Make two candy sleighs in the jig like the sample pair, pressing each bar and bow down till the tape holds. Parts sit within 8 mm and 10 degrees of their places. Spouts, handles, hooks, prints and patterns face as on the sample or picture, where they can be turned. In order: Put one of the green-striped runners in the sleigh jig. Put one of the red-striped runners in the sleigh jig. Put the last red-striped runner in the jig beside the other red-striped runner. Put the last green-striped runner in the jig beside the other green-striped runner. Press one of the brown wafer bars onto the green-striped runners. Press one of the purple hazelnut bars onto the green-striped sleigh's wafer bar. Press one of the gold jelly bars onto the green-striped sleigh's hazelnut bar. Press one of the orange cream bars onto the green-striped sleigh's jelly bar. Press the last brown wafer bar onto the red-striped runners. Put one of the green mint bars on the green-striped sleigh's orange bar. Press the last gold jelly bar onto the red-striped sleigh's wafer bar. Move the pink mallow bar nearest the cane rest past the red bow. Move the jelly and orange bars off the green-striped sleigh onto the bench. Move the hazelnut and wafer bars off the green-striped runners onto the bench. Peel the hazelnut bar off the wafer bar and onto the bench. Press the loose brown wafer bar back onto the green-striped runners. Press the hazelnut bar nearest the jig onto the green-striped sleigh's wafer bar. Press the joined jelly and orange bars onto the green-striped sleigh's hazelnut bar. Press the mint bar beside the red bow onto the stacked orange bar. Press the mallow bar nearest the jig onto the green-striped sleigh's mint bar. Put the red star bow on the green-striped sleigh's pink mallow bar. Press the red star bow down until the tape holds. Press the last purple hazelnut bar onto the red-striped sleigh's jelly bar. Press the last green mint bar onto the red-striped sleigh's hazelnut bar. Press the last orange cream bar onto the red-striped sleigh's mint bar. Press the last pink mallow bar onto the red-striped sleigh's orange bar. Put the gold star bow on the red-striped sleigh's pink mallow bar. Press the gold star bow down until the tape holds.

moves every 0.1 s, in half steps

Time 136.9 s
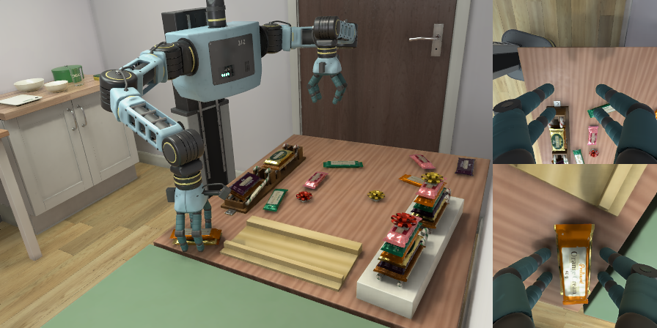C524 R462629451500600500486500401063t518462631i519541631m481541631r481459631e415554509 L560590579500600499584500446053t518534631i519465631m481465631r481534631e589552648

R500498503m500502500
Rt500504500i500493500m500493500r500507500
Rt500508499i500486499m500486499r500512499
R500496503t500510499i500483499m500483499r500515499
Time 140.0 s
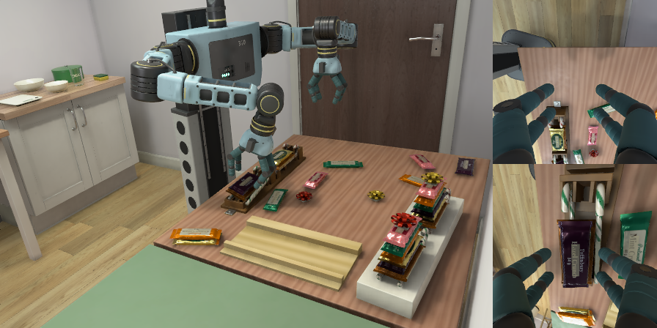C524 R493615498468594510583533455060t518462631i519538631m481538631r481462631e436549506 L561590579500600499584500446053t518534631i519465631m481465631r481534631e589552648

hold
hold
R495506503498502494500t500504500i500495500m500495500r500504500
R491512504498502487500i500494500m500494500r500505500
R489518505i500496500m500496500r500504500
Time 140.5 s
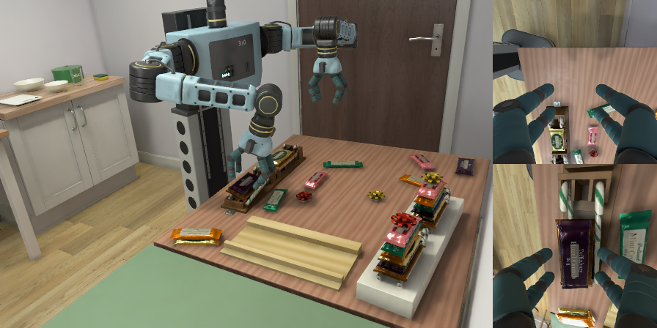C524 R493616497471595509583530454055t518465631i519535631m481535631r481464631e434550506 L561590579500600499584500446053t518534631i519465631m481465631r481534631e589552648

R491518504t500503500i500495500m500495500r500505500
R493516505t500501500i500500501m500499500r500501500
R497510502
Ri500501500m500501500
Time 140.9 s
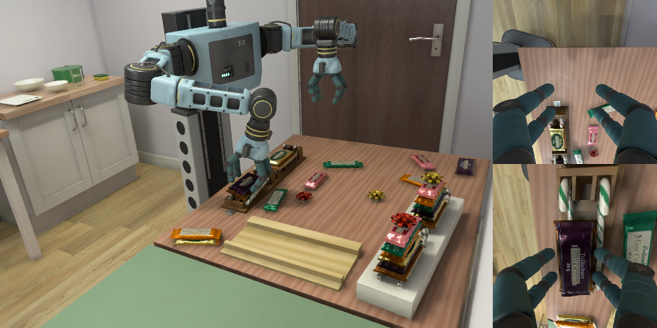C524 R491619498473596509584528454050t518467631i519533631m481532631r481467631e432551506 L561590579500600499584500446053t518534631i519465631m481465631r481534631e589552648

hold
hold
Rt500505500i500495500m500495500r500505500
hold
Rt500505500i500495500m500495500r500505500
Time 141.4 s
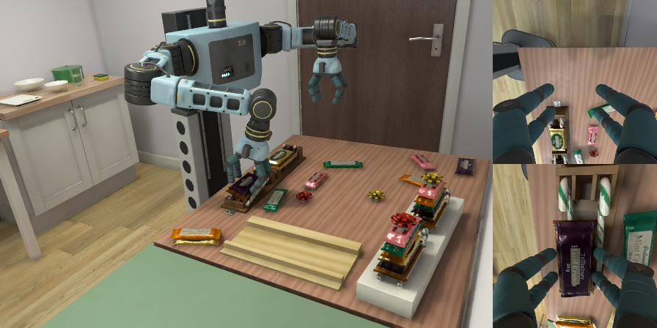C524 R491620498473596509584528454045t518470631i519531631m481530631r481469631e432551506 L560590579500600499584500446053t518534631i519465631m481465631r481534631e589552648

Rt500505500i500495500m500495500r500505500
Rt500505500i500495500m500495500r500505500
Rt500501500i500499500m500499500r500501500
Rt500503499i500494498m500494498r500506498
Rt500506498i500489497m500488497r500511497
R498500501t500509498i500485496m500485496r500514496
R497502502
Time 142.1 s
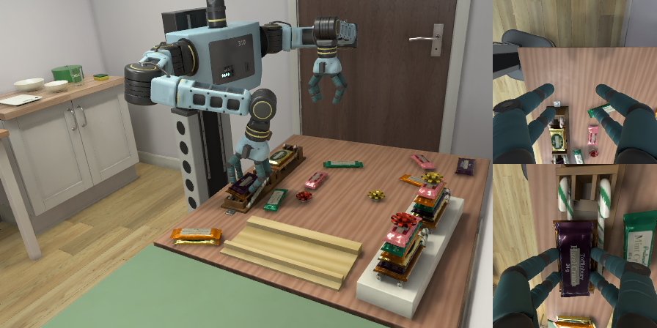C524 R491620498473596509584528454038t518473631i519527631m481527631r481473631e432551506 L561590579500600499584500446053t518534631i519465631m481465631r481534631e589552648

R497504502i500487497
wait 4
R497498502
R495494503
R493490505
R492484506499502496500
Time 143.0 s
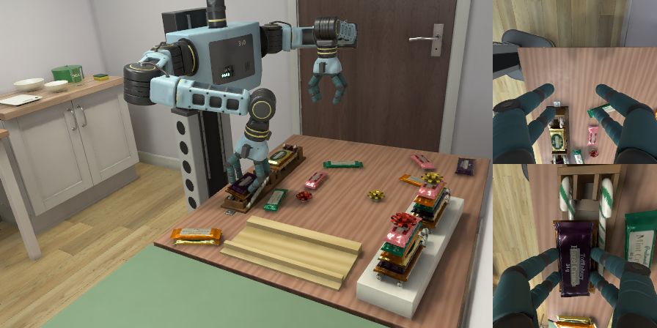C524 R491619498473596509584528454038t518473631i519527631m481527631r481473631e431551506 L561590579500600499584500446053t518534631i519465631m481465631r481534631e589552648

R493480507497504490500
R493478507494504482500
R493476505489506474500
R494476502487508468500
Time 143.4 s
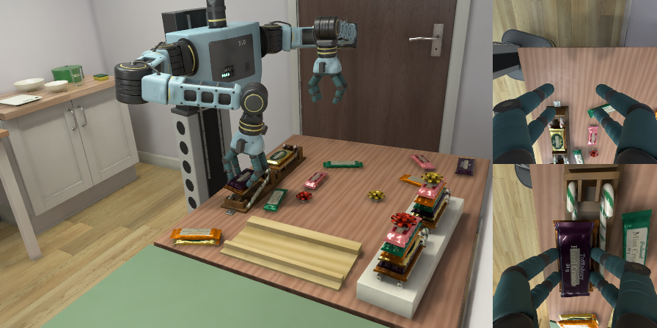C524 R490616499482598507585519451038t518473631i519527631m481527631r481473631e425550507 L561590579500600499584500446053t518534631i519465631m481465631r481534631e589552648

R497476500487508468500
R500478500490506473500
R501484502494504482500
hold
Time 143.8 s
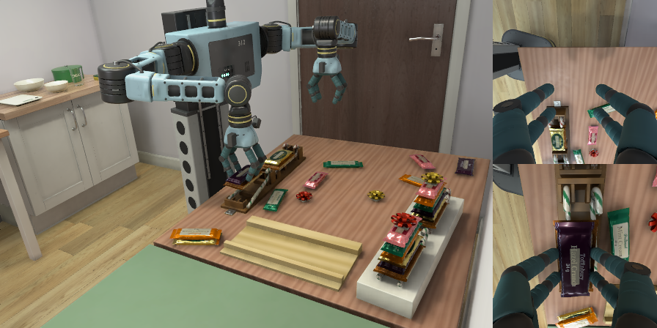C524 R490613498499600500585501447038t518473631i519527631m481527631r481473631e416549509 L560590579500600499584500446053t518534631i519465631m481465631r481534631e589552648

hold
hold
R487492485500514500500
R471486466500530500500
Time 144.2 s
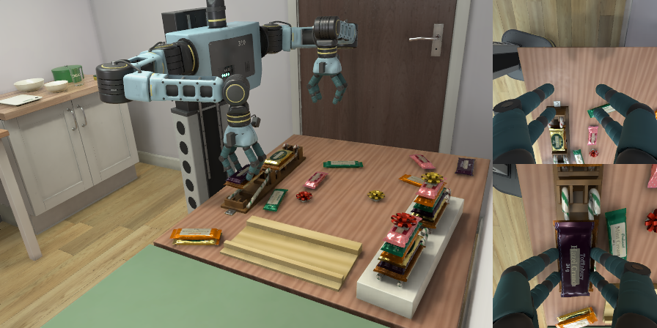C524 R490612498500600500584500446038t518473631i519527631m481527631r481473631e415549509 L561590579500600499584500446053t518534631i519465631m481465631r481534631e589552648

R453488445499558498500
R440498430499580498500
R435508423500598500500e468500513
R436514420500604500500e474500511
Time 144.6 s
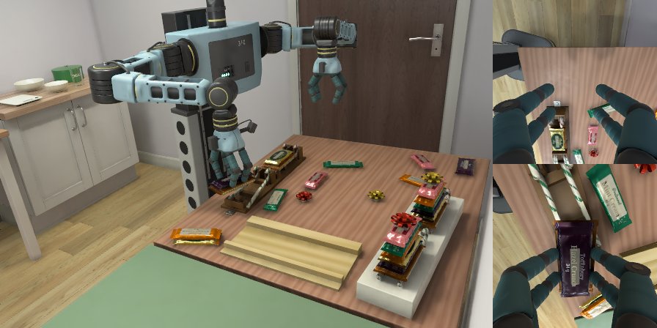C524 R481612487501600500556500417038t518473631i519527631m481527631r481473631e409549512 L560590579500600499584500446053t518534631i519465631m481465631r481534631e589552648

R438524424498606501500e480502507
R442536429498604501500e486508505
R453548445498588501500e494510502
R466552463498566501500
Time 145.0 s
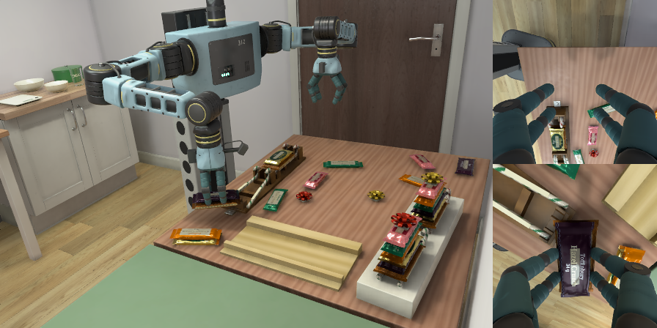C524 R472616476500600500506500400038t518473631i519527631m481527631r481473631e406550513 L560590579500600499584500446053t518534631i519465631m481465631r481534631e589552648

R482552481498540501500
R493546493
R497534500
R500522503
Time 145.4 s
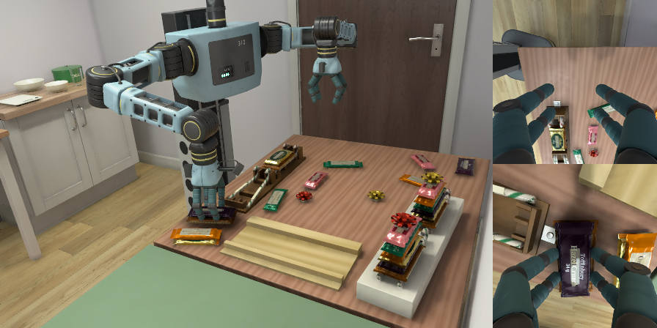C524 R469626472500600500482500402038t518473631i519527631m481527631r481473631e406552512 L560590578500600499584500446053t518534631i519465631m481465631r481534631e589552648

R500510503
R500506503
hold
hold
Rt500504499i500493499m500493499r500506499
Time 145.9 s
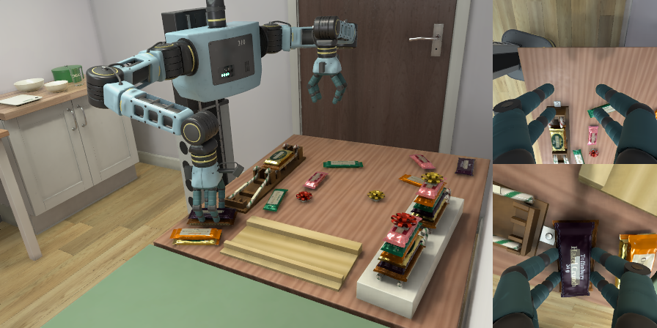C524 R469626472500600500482500402038t518473631i519527631m481527631r481473631e407552512 L560590579500600499584500446053t518534631i519465631m481465631r481534631e589552648

R500504503t500501500i500501500m500501500r500499500
Rt500498500i500502500m500502500r500498500
R500500503t500496500i500504500m500504500r500496500
R500496503t500496500r500496500
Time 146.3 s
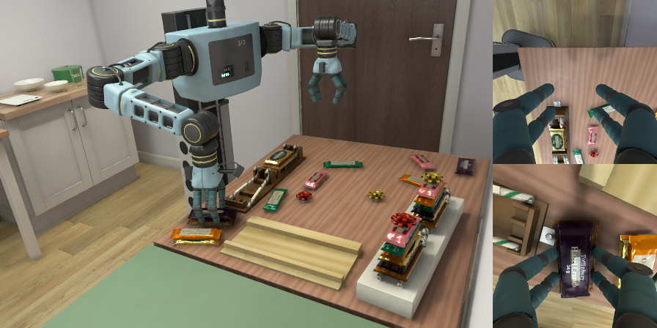C524 R469626472500600500482500402044t518470631i519530631m481530631r481471631e407552512 L560590579500600499584500446053t518534631i519465631m481465631r481534631e589552648

R500486503t500497500i500503500m500503500
R503464505499498498500t500498500
R511444512499492498500r500498500
R534440527502466499500
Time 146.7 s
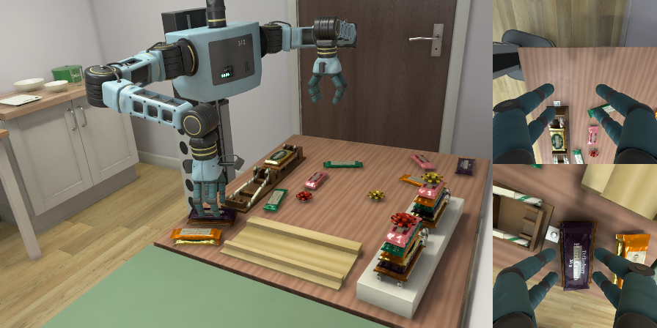C524 R470621473501600499485499401048t518468631i519532631m481532631r481468631e406551513 L560590578500600499584500446053t518534631i519465631m481465631r481534631e589552648

R556448544504438499500
R570462553504414499500
R572472557505404497500t500499500
R569480556504400495500e544492483
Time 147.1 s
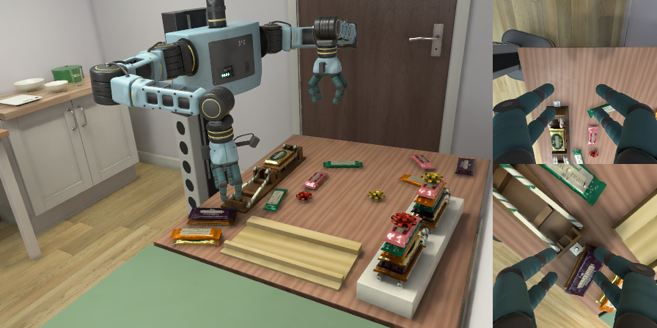C524 R482615481501600502532502405048t518468631i519532631m481533631r481468631e410550511 L561590578500600500584500446053t518534631i519465631m481465631r481534631e589552648

R568486555504400495500e546492485
R568496555504400495500e550496484
R568510555504402495500e553504485
R557526545504416495500e546508489
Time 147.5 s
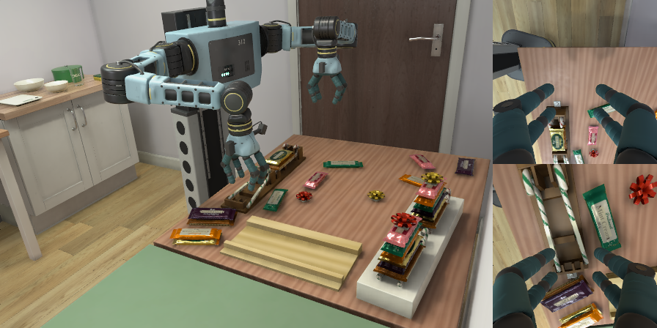C524 R492614489502600505574502433049t518467631i519532631m481533631r481467631e418549508 L560590579500600499584500446053t518534631i519465631m481465631r481534631e589552648

R540536533503436493500
R520530518502462496500
R506516508500482497500
hold
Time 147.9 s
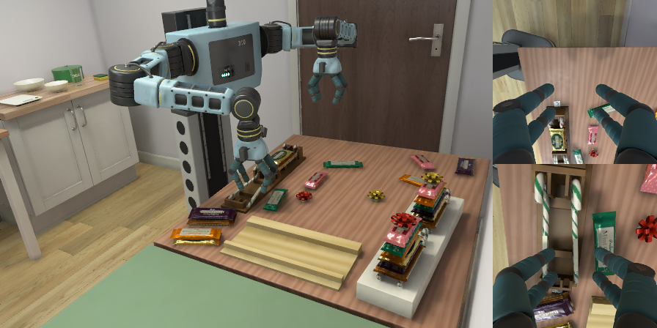C524 R497619493502600507590501457049t518467631i519532631m481533631r481467631e422551507 L560590579500600499584500446053t518534631i519465631m481465631r481534631e589552648

R500500503
hold
hold
R501502502t500511500i500488500m500488500r500512500
R501506502501500502500
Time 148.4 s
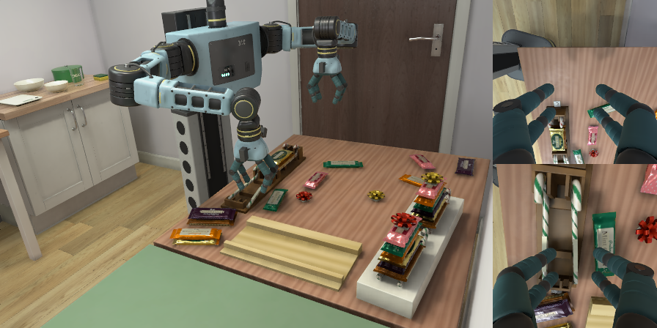C524 R497619493503600507590500457046t518469631i519531631m481531631r481469631e422551507 L560590579500600499584500446053t518534631i519465631m481465631r481534631e589552648

R502512503504498502500t500511500i500488500m500488500r500512500
R502516503t500501500i500498500m500498500r500502500
R502520503t500504499i500494498m500493498r500506498
R500520503t500504500i500496500m500496500r500504500
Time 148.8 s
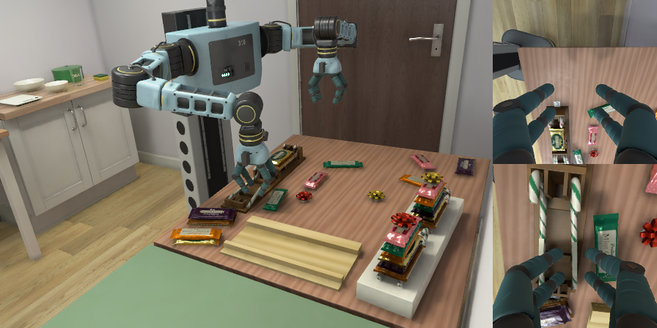C524 R498622493502600509591502458025t518479630i519520630m481520631r481480630e424552507 L561590579500600499584500446053t518534631i519465631m481465631r481534631e589552648

R500520503t500504500
R500520503t500503501r500502501
R500516503t500501500i500497499m500496499r500503499
R500512503t500501500i500499500m500499500r500501500
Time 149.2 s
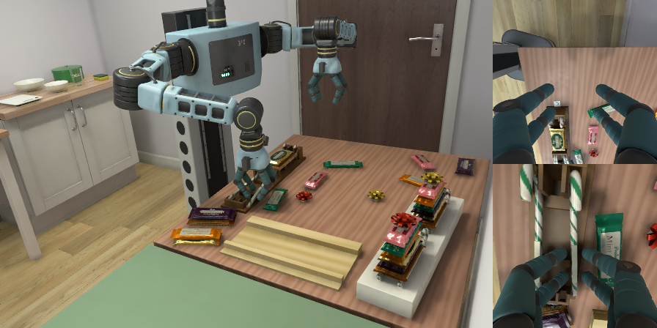C524 R498625493502600509591502458019t518482631i519517631m481517631r481483631e425553507 L560590579500600499584500446053t518534631i519465631m481465631r481534631e589552648

R500506503t500502499i500495499m500495499r500504499
Rt500499501i500501501m500501501r500498501
Rt500503499i500497499m500496499r500503499
Rt500500501i500502501m500503501r500498501
hold
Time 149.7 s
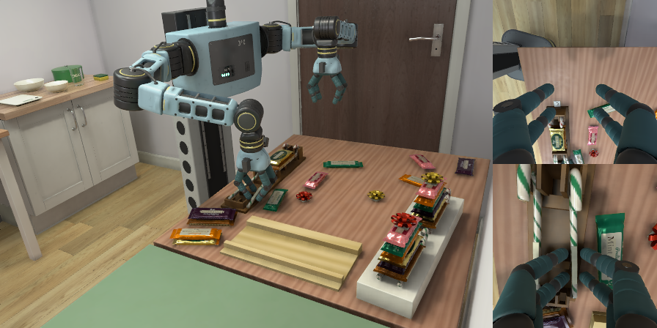C524 R498626493502600508591502458015t518484631i519515630m481515631r481484630e425553507 L560590579500600499584500446053t518534631i519465631m481465631r481534631e589552648

hold
Rt500505500i500496500m500496500r500504500
hold
Rt500506500i500495500m500495500
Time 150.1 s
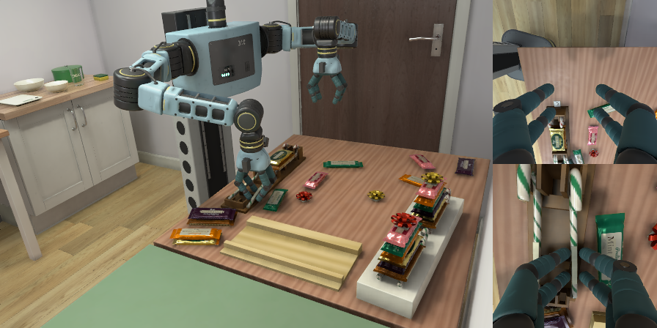C524 R498626493502600508591502458009t518487631i519513631m481513631r481487631e425553507 L560590579500600499584500446053t518534631i519465631m481465631r481534631e589552648

Rt500505500i500496500m500495500r500504500
Rt500505500i500496500m500495500r500504500
Rt500500499i500495500m500495500
Ri500501500m500500499r500504501
Rt500504498i500496498m500495498r500503499
Rt500509497i500492496m500491496r500508496
Rt500511497i500487494m500486494r500512494
